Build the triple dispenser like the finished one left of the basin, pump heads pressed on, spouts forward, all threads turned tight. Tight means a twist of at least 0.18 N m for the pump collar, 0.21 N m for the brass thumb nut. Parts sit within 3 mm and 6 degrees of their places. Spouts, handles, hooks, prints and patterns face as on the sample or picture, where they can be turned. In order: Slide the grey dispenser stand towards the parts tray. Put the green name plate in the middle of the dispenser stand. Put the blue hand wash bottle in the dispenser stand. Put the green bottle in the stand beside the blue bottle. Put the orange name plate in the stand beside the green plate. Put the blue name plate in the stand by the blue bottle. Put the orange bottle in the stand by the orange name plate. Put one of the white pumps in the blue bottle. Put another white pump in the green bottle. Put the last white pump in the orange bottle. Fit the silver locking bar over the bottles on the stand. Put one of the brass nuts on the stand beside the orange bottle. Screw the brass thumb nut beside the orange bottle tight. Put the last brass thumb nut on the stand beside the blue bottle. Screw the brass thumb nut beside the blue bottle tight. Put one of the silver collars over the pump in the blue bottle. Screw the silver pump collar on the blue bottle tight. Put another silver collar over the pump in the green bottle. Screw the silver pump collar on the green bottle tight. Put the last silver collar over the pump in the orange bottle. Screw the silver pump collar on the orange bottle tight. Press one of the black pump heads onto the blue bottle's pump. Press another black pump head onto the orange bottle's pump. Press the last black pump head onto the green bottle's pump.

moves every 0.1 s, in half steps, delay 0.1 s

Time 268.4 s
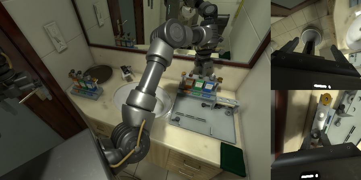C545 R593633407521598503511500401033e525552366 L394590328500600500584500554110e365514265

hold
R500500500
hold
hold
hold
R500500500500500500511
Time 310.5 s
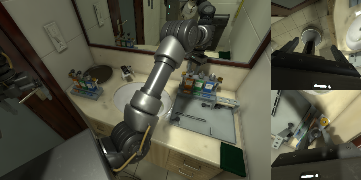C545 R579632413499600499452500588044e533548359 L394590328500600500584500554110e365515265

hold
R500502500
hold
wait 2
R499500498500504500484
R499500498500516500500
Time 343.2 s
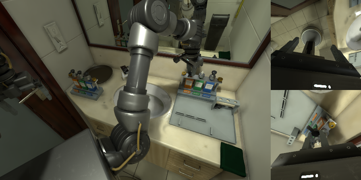C545 R574622402521597510457500590025e508532357 L394590328500600500584500554110e365515265

R534464561503464496500
R519492535503468496500
R507510517503478496500
R500512504502490499500
R500508500502496499500
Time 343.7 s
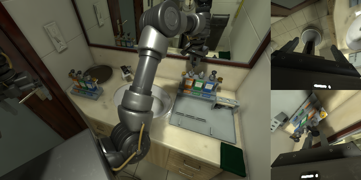C545 R580617414519597517435500576025e516536358 L394590328500600500584500554110e365515265

R499506498
R499504498
R500502500
hold
hold
hold
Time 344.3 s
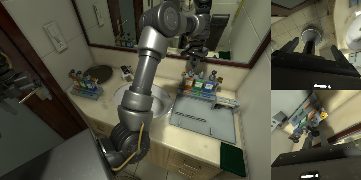C545 R580619414519597517434500575025e516537358 L394590328500600500584500554110e365515265

hold
R500512500
R500524500
R500526500
R500522500
R499516498
R499512498
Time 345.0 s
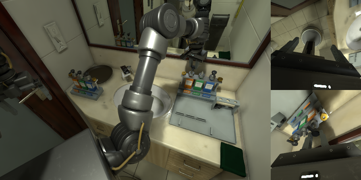C545 R580623414519597517434500575025e517539360 L394590328500600500584500554110e365515265

hold
R500510500
hold
hold
R500502500
R500498500
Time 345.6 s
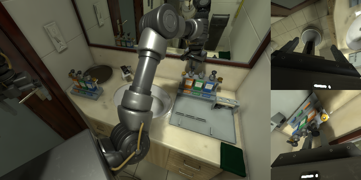C545 R580624413520596518434500575025e516539361 L394590328500600500584500554110e365515265

R498496501
R498496501
R497500499
R499504498
R500508500
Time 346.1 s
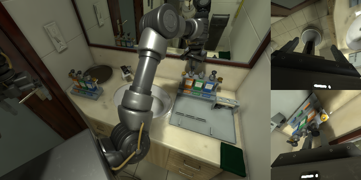C545 R580624414519597517434500575025e516539360 L394590328500600500584500554110e365515265

R501508502
R500506500
hold
hold
R500508500
R500512500
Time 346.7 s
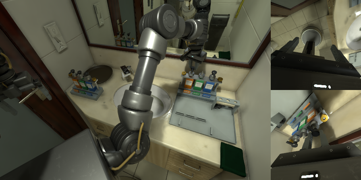C545 R580625414520596518434500575025e516539361 L394590328500600500584500554110e365515265

R502518499
R503526501
R504532503
R504536503
R504538503
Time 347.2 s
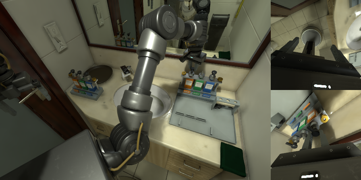C545 R580626414520596518434500575025e516540362 L394590327500600500584500554110e365515265

R504542503
R504542503
R504538503
R504526503
R503514501
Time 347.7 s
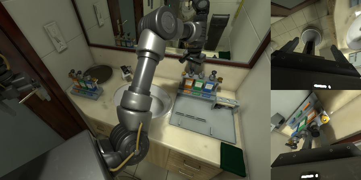C545 R580627414521596519434500575025e516541362 L393590327500600500584500554110e365515265

R503506501
R502498499
hold
hold
hold
R500498500498500501513
